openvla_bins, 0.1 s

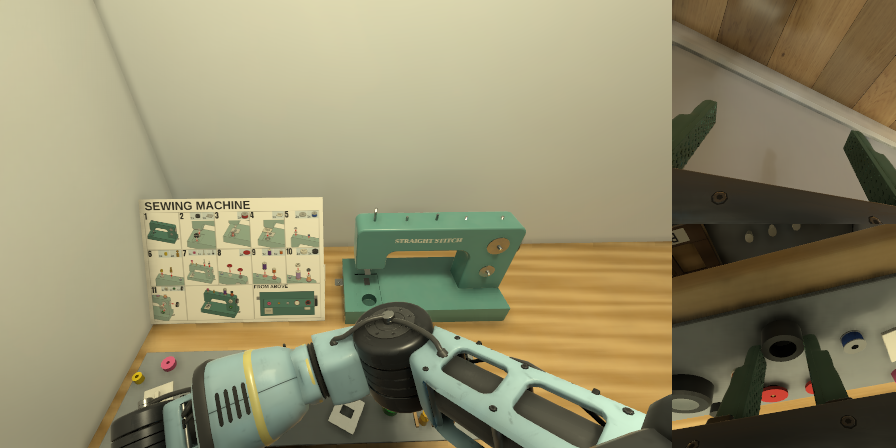R -219 351 521, -1 47 88, -100 2 -2, 33. L -335 940 461, -12 79 60, 26 61 -75, 110. Base. Head -15 38. Camera 1398, 0 -79 -61

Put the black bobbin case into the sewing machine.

128 124 125 128 128 128 54 128 128 128 128 128 128 255 128 128 128 128 128
